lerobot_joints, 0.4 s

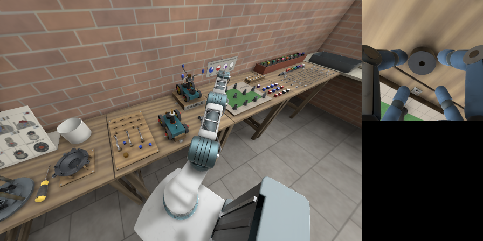R joints 89 -15 66 31 2 78 -43, 214 -713 916, 2 -9 -100, 84 -54 7, 68, tips 0 -44 157, 44 0 158, 0 43 157, -44 0 157. Torso joints 585. Base. Head -54 46. Camera -13 98 1557, 40 -56 -72, -81 -59 0
{"j1.pos": 88.9, "j2.pos": -14.7, "j3.pos": 65.7, "j4.pos": 30.5, "j5.pos": 1.7, "j6.pos": 78.4, "j7.pos": -43.3, "grip.pos": 43, "thumb_x.pos": 0.0, "thumb_y.pos": -43.9, "thumb_z.pos": 157.3, "index_x.pos": 44.0, "index_y.pos": 0.0, "index_z.pos": 157.6, "middle_x.pos": 0.0, "middle_y.pos": 43.4, "middle_z.pos": 157.1, "ring_x.pos": -44.0, "ring_y.pos": 0.0, "ring_z.pos": 157.3, "t1.pos": 584.7, "forward.pos": 0.0, "left.pos": 0.0, "turn_left.pos": 0.0, "pan.pos": -54.2, "tilt.pos": 46.4}

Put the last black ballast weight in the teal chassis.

{"j1.pos": 90.8, "j2.pos": -17.0, "j3.pos": 69.8, "j4.pos": 31.3, "j5.pos": 1.3, "j6.pos": 73.6, "j7.pos": -42.5, "grip.pos": 43, "thumb_x.pos": 0.0, "thumb_y.pos": -44.6, "thumb_z.pos": 157.3, "index_x.pos": 44.4, "index_y.pos": 0.0, "index_z.pos": 157.5, "middle_x.pos": 0.0, "middle_y.pos": 42.9, "middle_z.pos": 156.7, "ring_x.pos": -44.7, "ring_y.pos": 0.0, "ring_z.pos": 157.2, "t1.pos": 586.5, "forward.pos": 0.1, "left.pos": 0.0, "turn_left.pos": 0.0, "pan.pos": -54.2, "tilt.pos": 46.4}
